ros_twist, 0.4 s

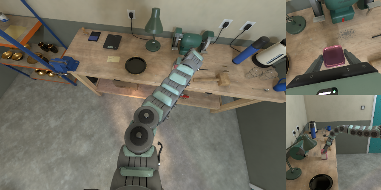R 873 -220 997, 49 1 -87, 1 -100 0, 81. Camera 275 9 1684, 36 6 -93, 16 -99 0

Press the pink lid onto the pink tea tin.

twist: {linear: {x: 0.000, y: 0.000, z: -0.003}, angular: {x: 0.00, y: 0.00, z: 0.00}}
gripper: {position: 0.102}
